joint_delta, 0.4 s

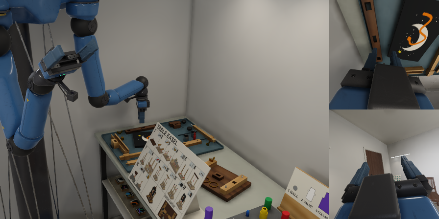R joints 8 10 144 -1 -28 0, 527 -271 733, 80 -11 59, -14 -99 1, 94. L joints 84 4 92 0 -96 -42, 120 601 94, 0 0 -100, 67 -74 0, 40. Torso joints 797. Base. Camera 1155 -890 943, -47 79 -40, 85 52 3

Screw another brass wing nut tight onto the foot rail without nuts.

R482501505475495508500 L503511480501506497500 B505431502
